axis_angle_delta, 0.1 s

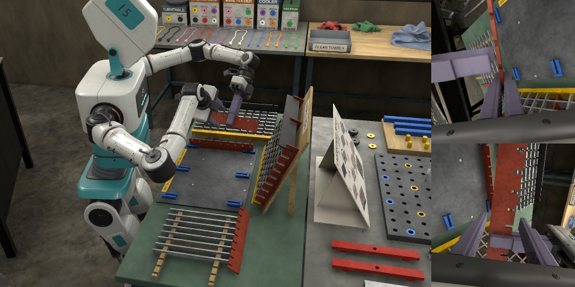R 438 -17 272, 30 64 -71, 30 64 71, 59. L 481 -27 252, -30 -64 -71, 30 64 -71, 5. Base. Camera 500 -1460 1082, -5 84 -54, 100 4 -2

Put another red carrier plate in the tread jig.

right position: -1.1 -3.1 2.2; rotation: 0.00 0.00 -1.00 1.5
left position: -0.3 -0.1 -1.1; rotation: 0.86 -0.37 0.35 2.9; gripper: 0.0
base: 0.0 0.0 0.0
